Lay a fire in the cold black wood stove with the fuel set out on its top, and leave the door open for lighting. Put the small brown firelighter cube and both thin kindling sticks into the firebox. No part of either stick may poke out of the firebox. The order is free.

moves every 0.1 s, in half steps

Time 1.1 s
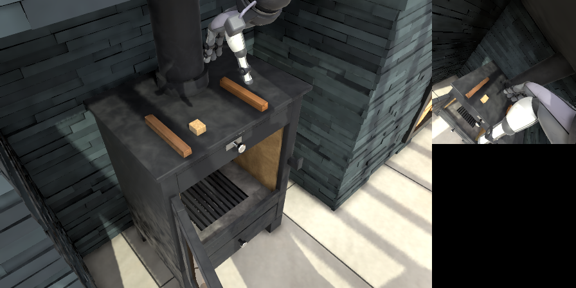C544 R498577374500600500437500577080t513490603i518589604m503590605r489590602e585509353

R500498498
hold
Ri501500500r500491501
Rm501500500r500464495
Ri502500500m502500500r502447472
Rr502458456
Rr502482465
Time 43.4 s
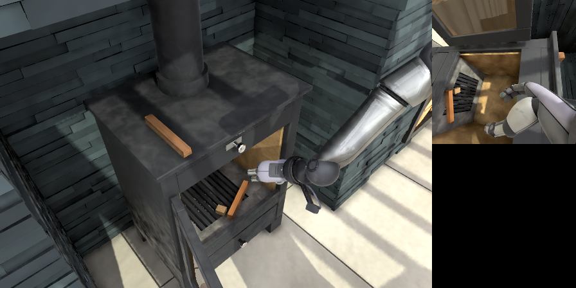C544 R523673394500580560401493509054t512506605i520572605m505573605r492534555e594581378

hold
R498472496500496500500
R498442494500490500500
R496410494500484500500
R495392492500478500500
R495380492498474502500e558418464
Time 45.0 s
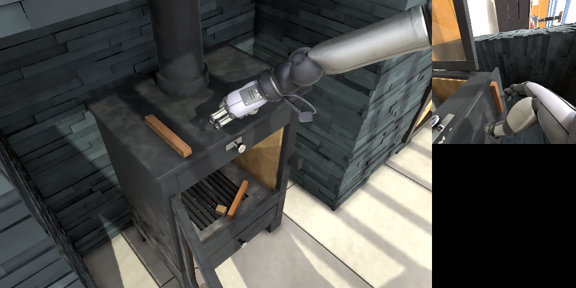C544 R499621393463580547414490450054t512506605i520573605m505573605r492534555e594556361

R376502509500468502500
R386500508500472502500
R396500507500478504500
R414498506500486504500
R432498505
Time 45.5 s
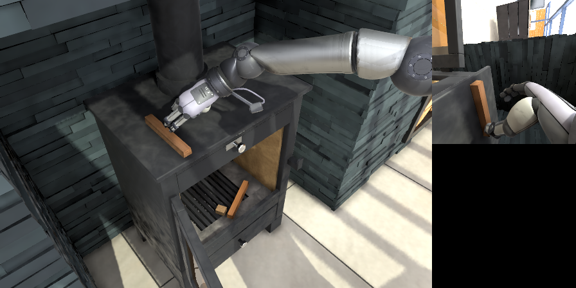C544 R471622395453580537428489432054t512506605i520573605m505573605r492534555e571575361

R458496503
hold
R496494500
hold
R500496498500498500500
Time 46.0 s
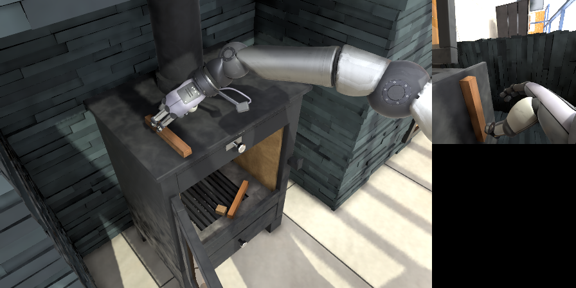C544 R466622395452580536428489431054t512506605i520573605m505573605r492534555e565582359

hold
hold
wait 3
R502498498
hold
R502496498
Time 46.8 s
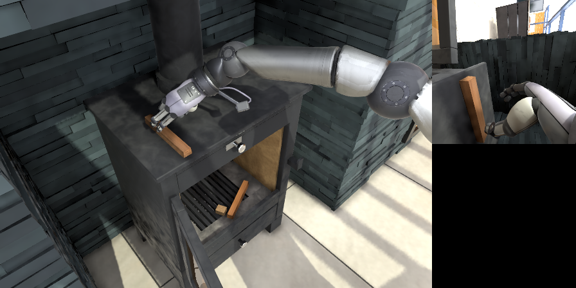C544 R466622395452580536429489430054t512506605i520573605m505573605r492534555e565582360

hold
hold
hold
R496516502t501504500i500495500m500495500
R492536505500502500500
R492556505i500495500m500495500
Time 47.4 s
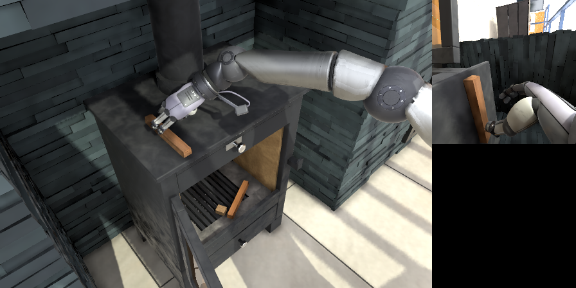C544 R465626396452580536429489431047t513509605i520568605m505569605r492534555e564585360

R494558502t500503500i500495500m500495500
R498546500t500504500i500495500m500495500
R500532500t500504500i500495500m500495500
R500518498t500504500i500495500m500496500
R500512498t500504500i500495500m500496500
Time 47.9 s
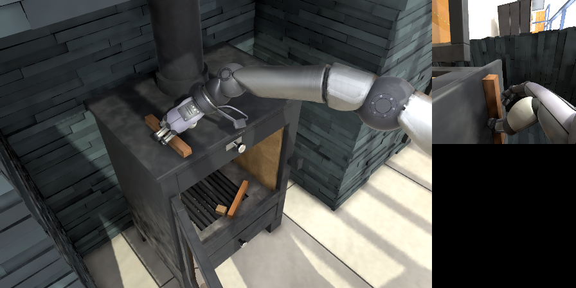C544 R465634396452580536428489431034t513514605i520561605m505562605r492534555e564590361

Rt500504500i500495500m500496500
Rt500505500i500495500m500496500
Rt500505500i500495500m500496500
Rt500505500i500495500m500496500
Rt500506500i500495500m500496500
